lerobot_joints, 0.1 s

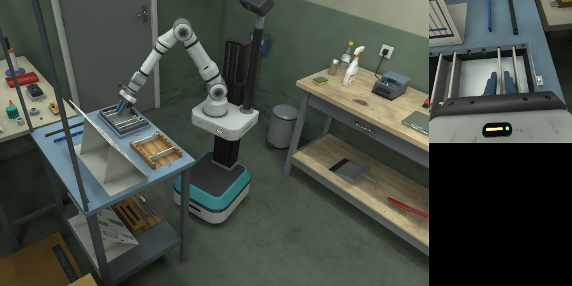R joints 48 26 119 -83 -21 -122, 508 -372 39, 64 -18 -74, -27 -96 0, 16. Torso joints 425. Base. Camera 1565 912 1071, -68 -41 -60, -56 83 7
{"j1.pos": 47.5, "j2.pos": 25.9, "j3.pos": 119.4, "j4.pos": -83.3, "j5.pos": -20.9, "j6.pos": -122.2, "grip.pos": 14, "t1.pos": 424.9, "forward.pos": 0.0, "left.pos": 0.0, "turn_left.pos": 0.0}

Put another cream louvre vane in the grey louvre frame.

{"j1.pos": 47.5, "j2.pos": 24.3, "j3.pos": 119.2, "j4.pos": -87.8, "j5.pos": -20.8, "j6.pos": -117.3, "grip.pos": 14, "t1.pos": 425.0, "forward.pos": 0.0, "left.pos": 0.0, "turn_left.pos": 0.0}
